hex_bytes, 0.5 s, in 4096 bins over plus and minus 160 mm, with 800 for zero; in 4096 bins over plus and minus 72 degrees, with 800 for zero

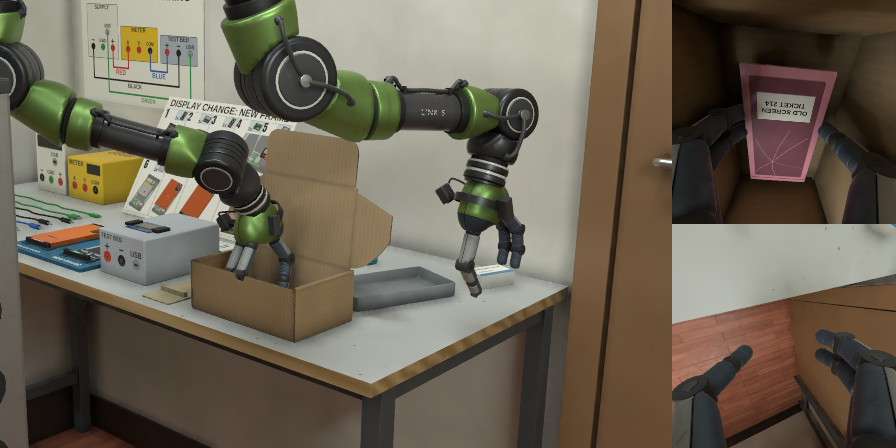R 241 380 1295, 22 94 26, 66 -34 67, 68, tips 0 -43 145, 12 42 146, -12 42 146. L -106 462 1414, 7 100 -5, 65 -1 76, 74, tips 0 45 145, 12 -46 146, -12 -46 147. Base. Camera 494, 1 24 97, 100 -3 0

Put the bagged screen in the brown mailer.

80080080080080080075D8008008008008008008008008007FD80380A80080080084A8008C281680074980D80075580D800800800
